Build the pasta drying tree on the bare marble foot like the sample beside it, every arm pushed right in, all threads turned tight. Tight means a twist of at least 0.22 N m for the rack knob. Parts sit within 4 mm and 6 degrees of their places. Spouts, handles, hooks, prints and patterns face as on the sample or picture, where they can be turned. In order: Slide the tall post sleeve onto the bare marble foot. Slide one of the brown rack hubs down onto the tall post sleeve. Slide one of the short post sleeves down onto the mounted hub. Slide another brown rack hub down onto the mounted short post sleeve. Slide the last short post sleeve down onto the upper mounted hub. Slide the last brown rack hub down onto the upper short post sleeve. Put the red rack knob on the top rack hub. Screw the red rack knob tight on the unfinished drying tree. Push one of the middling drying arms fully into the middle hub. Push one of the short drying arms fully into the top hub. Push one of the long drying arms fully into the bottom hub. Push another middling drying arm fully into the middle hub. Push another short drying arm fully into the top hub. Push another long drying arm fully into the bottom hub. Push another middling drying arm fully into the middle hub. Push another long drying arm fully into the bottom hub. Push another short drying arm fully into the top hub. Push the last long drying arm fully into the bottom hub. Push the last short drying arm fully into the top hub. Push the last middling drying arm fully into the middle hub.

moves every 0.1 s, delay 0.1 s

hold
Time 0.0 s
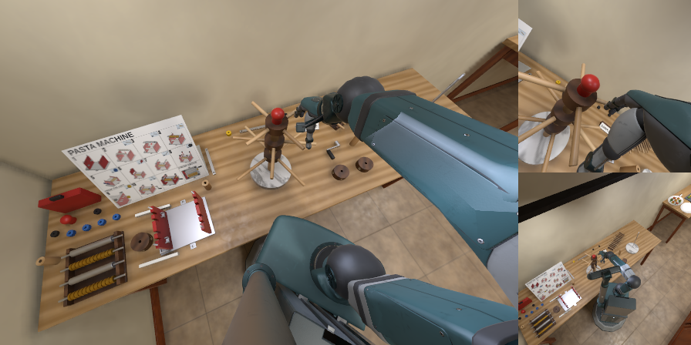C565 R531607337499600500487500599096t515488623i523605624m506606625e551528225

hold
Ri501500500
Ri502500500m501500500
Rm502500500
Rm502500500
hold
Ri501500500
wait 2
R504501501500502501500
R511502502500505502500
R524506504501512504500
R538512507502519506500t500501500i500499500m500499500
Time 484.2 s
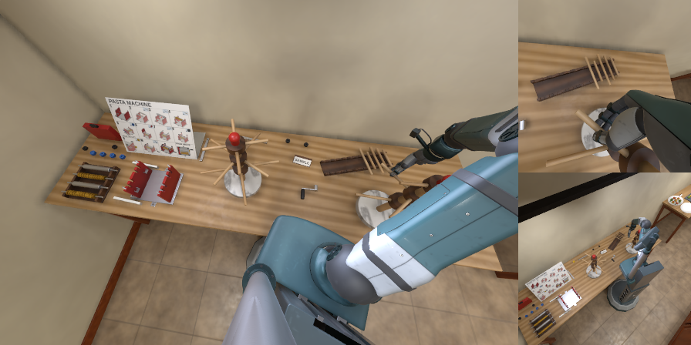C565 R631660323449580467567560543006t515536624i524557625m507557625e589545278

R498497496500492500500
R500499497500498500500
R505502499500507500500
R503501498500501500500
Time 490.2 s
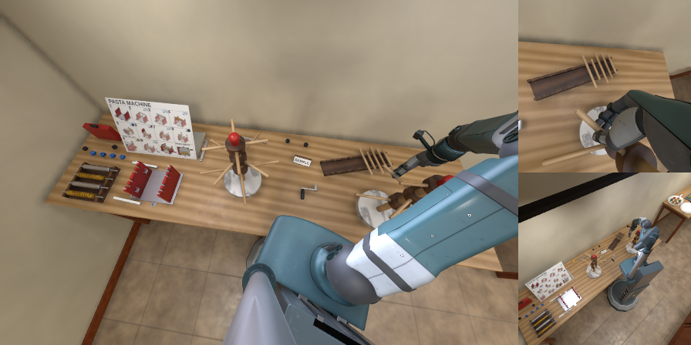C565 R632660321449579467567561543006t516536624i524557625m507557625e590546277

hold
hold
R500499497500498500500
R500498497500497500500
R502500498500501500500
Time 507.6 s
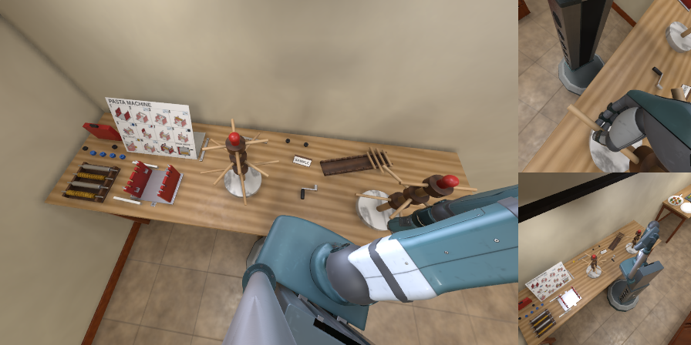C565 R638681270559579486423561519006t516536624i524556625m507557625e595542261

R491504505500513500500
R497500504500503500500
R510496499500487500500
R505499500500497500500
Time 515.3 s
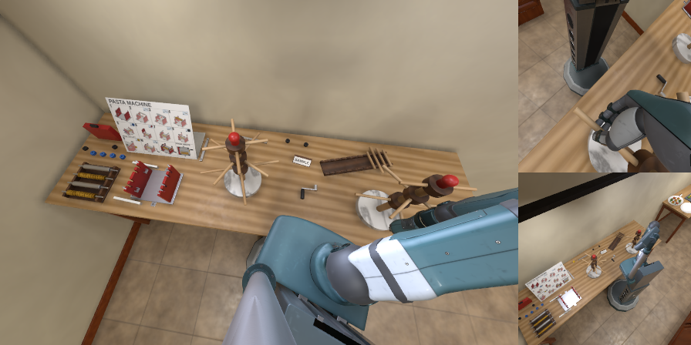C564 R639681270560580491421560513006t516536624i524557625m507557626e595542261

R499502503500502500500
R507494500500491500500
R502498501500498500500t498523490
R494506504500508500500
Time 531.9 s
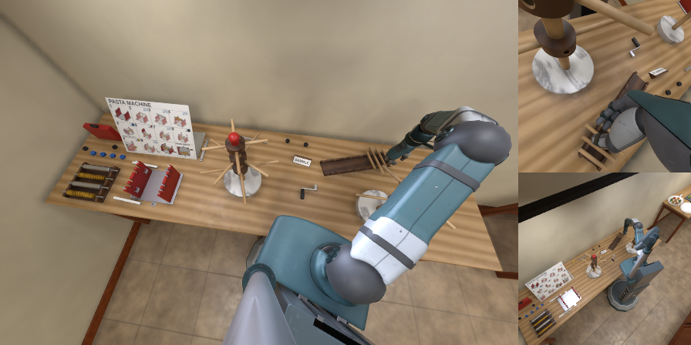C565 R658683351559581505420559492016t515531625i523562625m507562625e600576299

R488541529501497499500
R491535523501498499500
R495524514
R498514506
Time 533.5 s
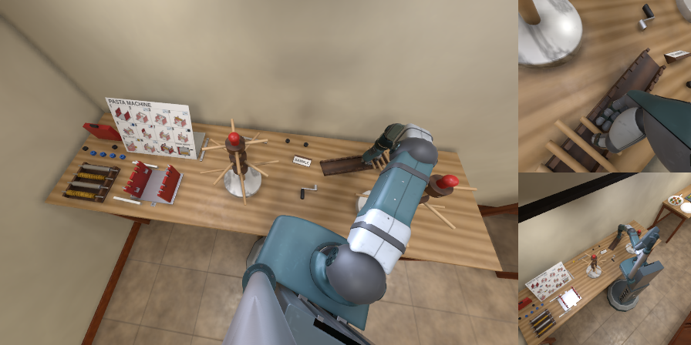C565 R653713366559580509421560488016t515531625i523562625m507562625e600604310

R503506501
hold
hold
Rt500506500i500495500m500495500
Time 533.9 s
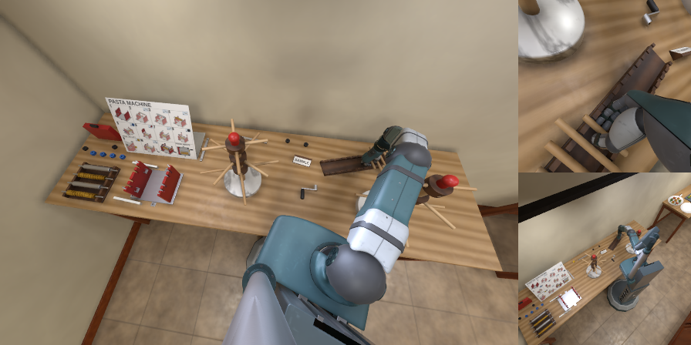C565 R654716366559580509421560488016t515531625i523562625m507562625e600608310

hold
Ri500494500
Rt500501500i500499500m500499500
Rt500508497i499496498m500497498
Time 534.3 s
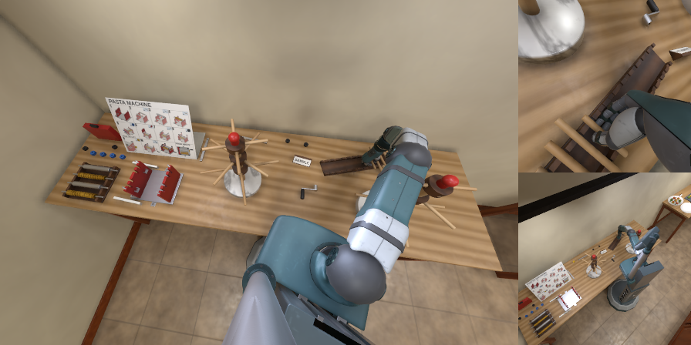C565 R654716366559580509421560488009t515534625i524558626m507559626e600608310

R501500500t501515495i499493497m499494497
Rt502520492i498491496m499492496
Rt502518493
Rt502518493i498491497m499491496
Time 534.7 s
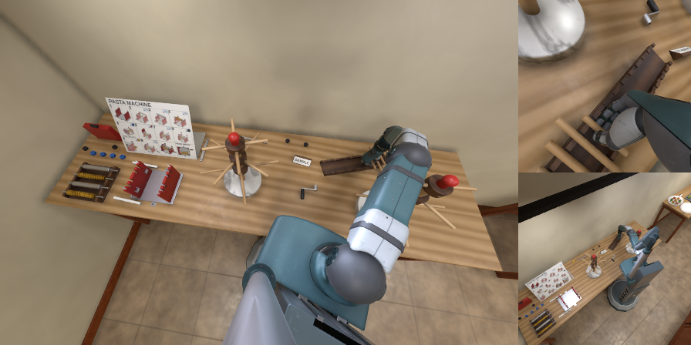C565 R654716366559580509421560488007t515537624i524558625m506558625e600608310

Rt502517494
Ri499490497
R500499500
R499493499
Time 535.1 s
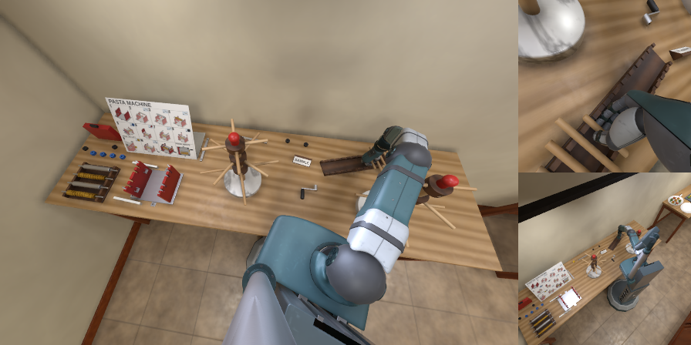C565 R654716366559580509421560488007t515536624i524558626m506558625e600608310

R498484498
R494469495500499500500
R491456491
R488449488500499500500
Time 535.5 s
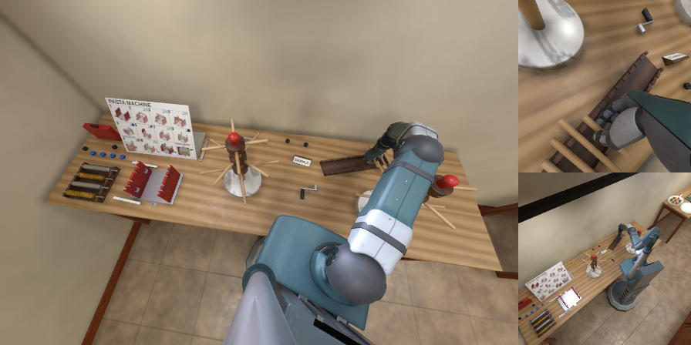C565 R652706364560580510421560488007t515536624i524558626m506558625e600599309

R486447486500499500500
R485447484500498500500
R485448482500498500500
R485448480
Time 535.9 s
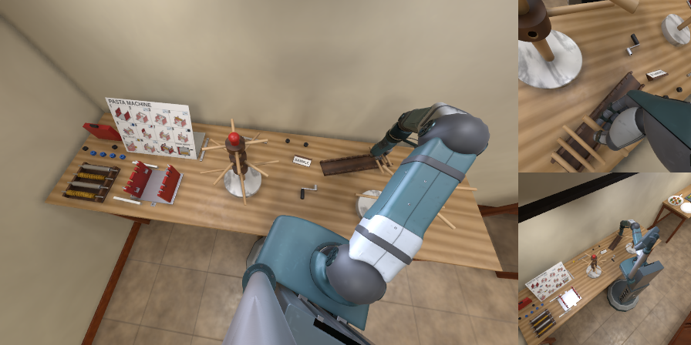C565 R646683358560579512422561486007t515536624i524558626m506558625e595575303

R485448478500499500500
R485449477500498500500
R485450475
R486452472499498500500
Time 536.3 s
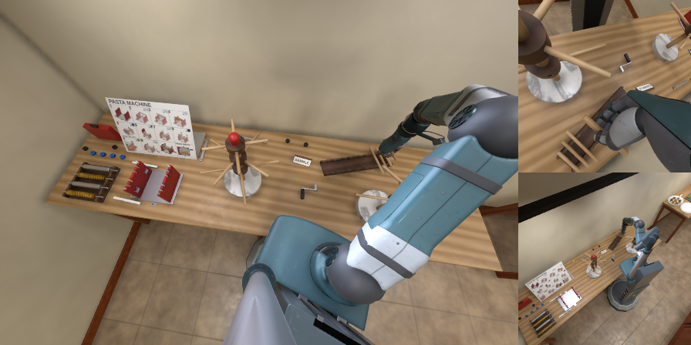C565 R639661349560579514423562485007t515536624i524558626m506558625e586554292

R486453470500498500500
R486455467500498500500
R486457463500498500500
R486461460
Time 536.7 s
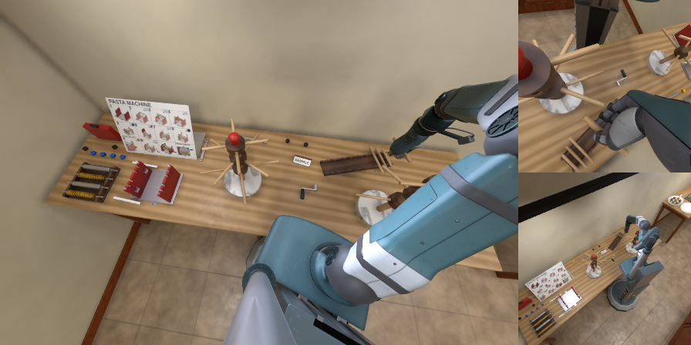C565 R632638333560578517424562483007t515536624i524558626m506558625e573536272

R487465457500500499500
R489471452501500499500
R490477448501501499500
R494485446500503499500
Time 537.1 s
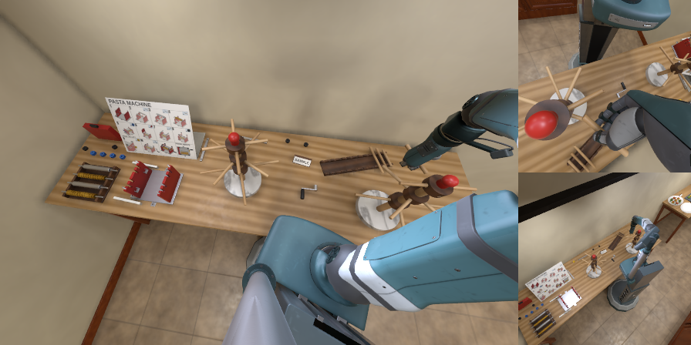C565 R627626315562577518425564483007t515536624i524557626m506558625e563529258

R498493444500506500500
R504501444499509500500
R510507445499511501500
R517513448498513502500
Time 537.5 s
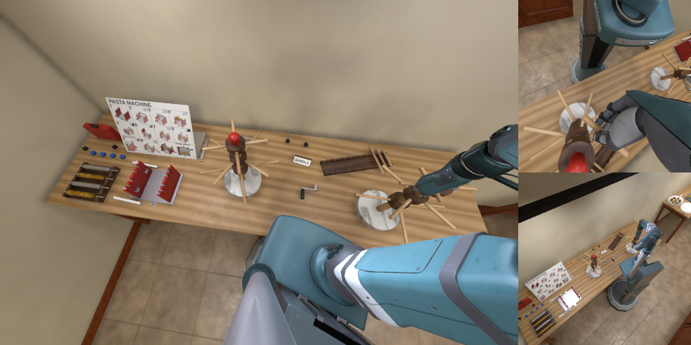C565 R626624291564576512424565491007t515536624i524557626m506558625e551527244

R523518453498515503500
R527520463498514503500i498490496m500492497
R526519475499512503500
R520514488499509502500
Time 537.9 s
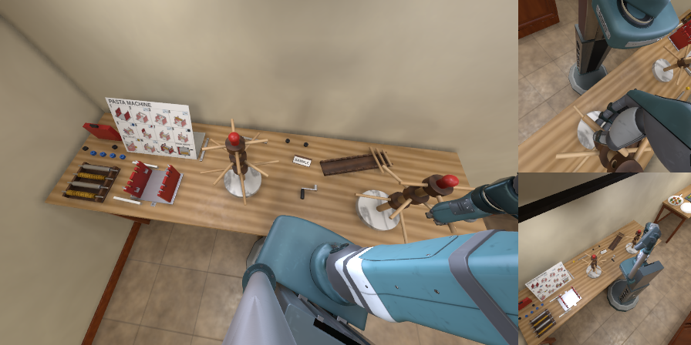C565 R635632272562579497421562505007t515536624i524557625m506558625e555527245

R512508499499505501500
R505503502
hold
hold
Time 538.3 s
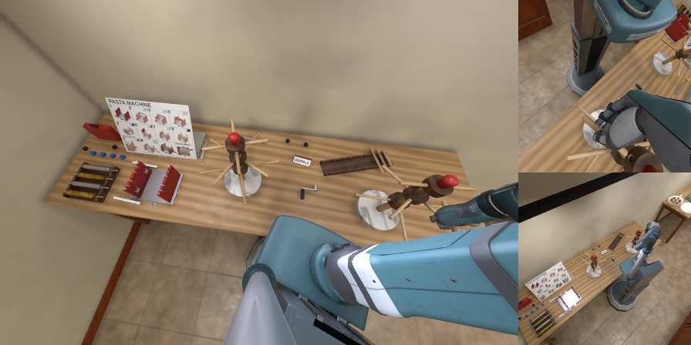C565 R640635271560580493421560509007t515536624i524557625m506558625e563528247

R501500501
R501500503500500499500
R501501504
R501501505501499499500
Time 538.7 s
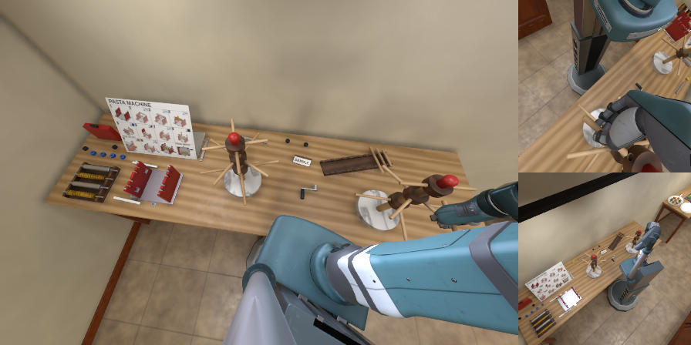C565 R640635271560579493421561510007t515536624i524557625m506558625e563528247

R502501505501499498500
R502501505
R501501504500499499500
R501501503
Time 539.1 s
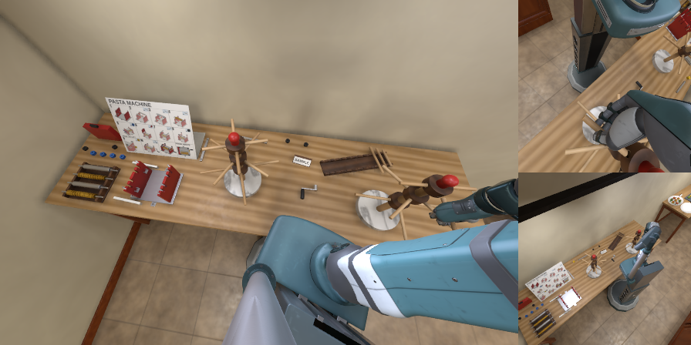C565 R641636274562578494422562509007t515536624i524557625m506558625e563528248

hold
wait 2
R499500500500500500500
R499501501
hold
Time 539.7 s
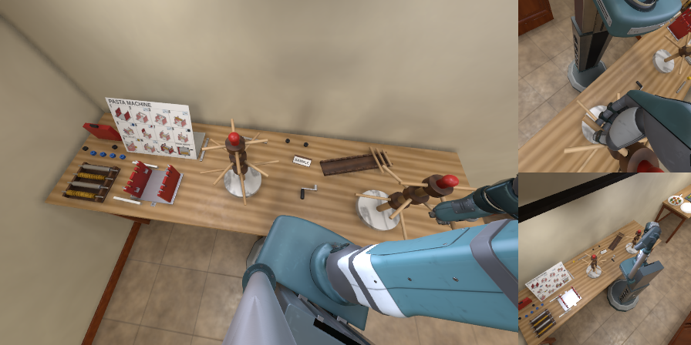C565 R641636274562578495422562509007t515536624i524557625m506558625e563528248

R500501501
R500501501
R500501502
R500501502
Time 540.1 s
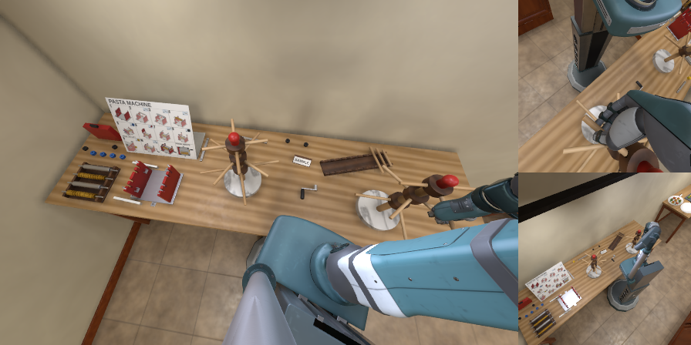C565 R641636275562578495422562509007t515536624i524557625m506558625e564528248

R500501502
R501500502
R501499502
R500499502
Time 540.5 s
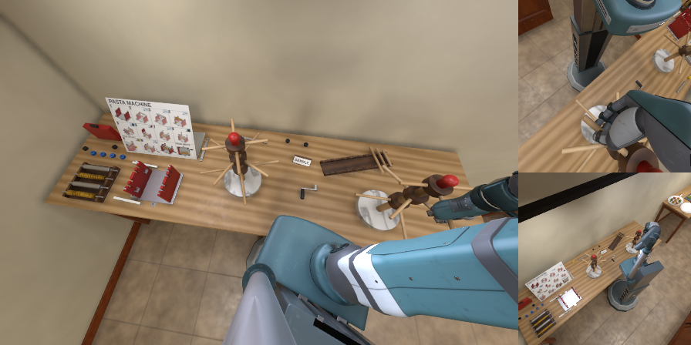C565 R641637275562578495422562509007t515536624i524557625m506558625e564528249

hold
hold
hold
R503499501500496501500t503522491i497487495m500489494
R504499501499495501500t503524490
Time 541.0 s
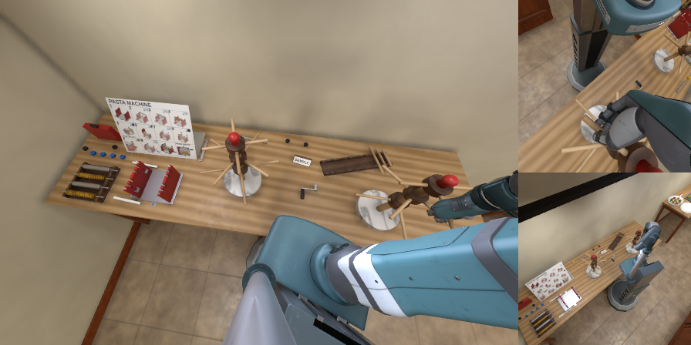C565 R641637276562578495422562509007t515536624i524557625m506558625e564528249

R498501503499506502500m499489494
R492502505500515502500
R499500503500501500500
R509498499500485500500
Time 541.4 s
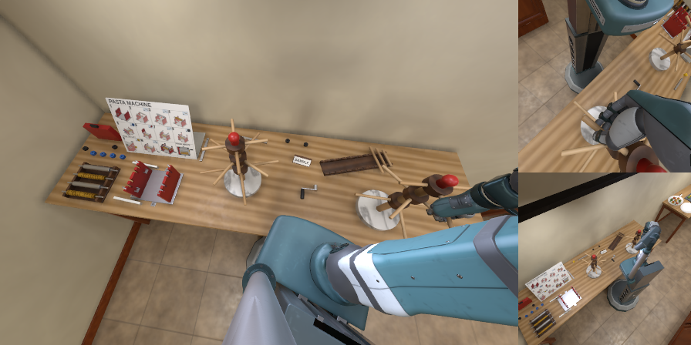C565 R640637276560580490422561514006t516536624i524557625m507558625e565529250

R503500501500497500500
R493502504500513500500
R498500502500502500500
R507497500500487500500
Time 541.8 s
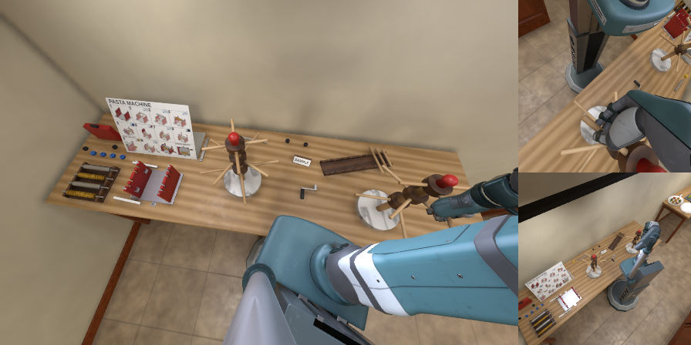C565 R640637277560580491422561513006t516536624i524557625m506558625e565529250

R503500501500498500500
R494503504500513500500
R498500503500502500500
R507496499500487500500
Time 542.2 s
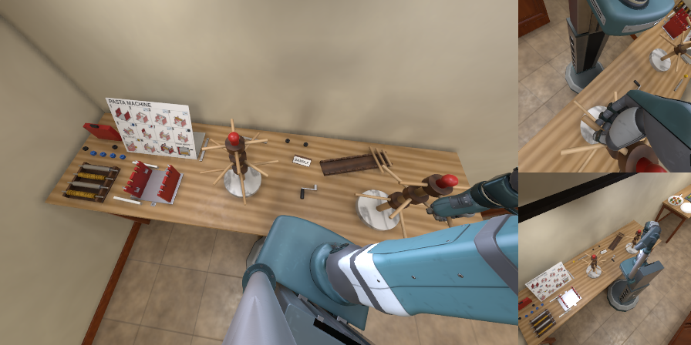C565 R640637277560580490421560513006t516536624i524557625m506558625e565529250

R503499501500498500500
R494504504500512500500
R498501502500502500500
R507496500500488500500
